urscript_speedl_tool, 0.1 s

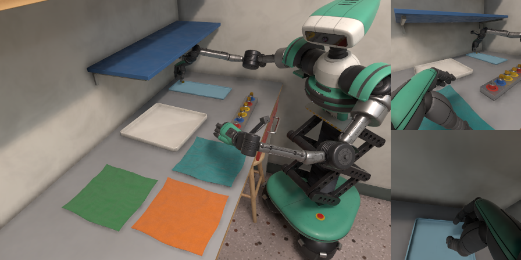R -138 709 1635, -17 98 -14, -67 -1 74, 15, tips 15 26 124, 16 68 125, 6 43 74, -10 40 67, -21 39 59. L 122 644 904, 18 74 65, 72 35 -60, 96, tips 15 12 123, 21 -106 124, 4 -106 125, -12 -107 122, -28 -104 102. Base. Camera 760, -3 56 83, 100 5 0

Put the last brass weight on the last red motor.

speedl(in_tool([-0.017, 0.004, -0.001, 0.00, 0.00, 0.00]), a=5) # right
rq_move(214) # right
set_thumb([0.000, 0.000, 0.000]) # right
set_index([0.000, 0.000, 0.000]) # right
set_middle([0.000, 0.000, 0.000]) # right
set_ring([0.000, 0.000, 0.000]) # right
set_little([0.000, 0.000, 0.000]) # right
speedl(in_tool([0.000, 0.000, 0.000, 0.00, 0.00, 0.00]), a=5) # left
rq_move(0) # left
set_thumb([0.000, 0.000, 0.000]) # left
set_index([0.000, 0.000, 0.000]) # left
set_middle([0.000, 0.000, 0.000]) # left
set_ring([0.000, 0.000, 0.000]) # left
set_little([0.000, 0.000, 0.000]) # left
set_base([0.000, 0.000, 0.00])
